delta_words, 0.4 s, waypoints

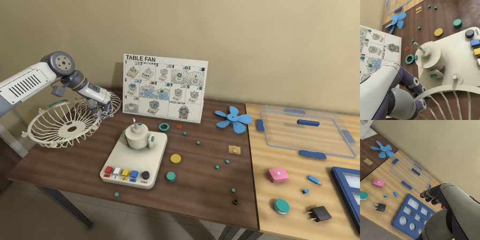R 483 213 65, 0 100 0, 17 0 98, 96, tips 15 -12 123, 21 106 124, 4 106 125, -13 107 122, -28 104 102. L -301 461 500, -18 98 -4, -96 -19 -21, 0, tips 15 -41 123, 24 -49 125, 7 -51 125, -10 -42 57, -22 -42 51. Base. Head 10 44. Camera 637, 0 69 72, 100 0 0

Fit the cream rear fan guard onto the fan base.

R right 0 L right 91 up 43 near 34 tipnear 1 cw 16t502490496i498505498m499505497r500499499l501501500
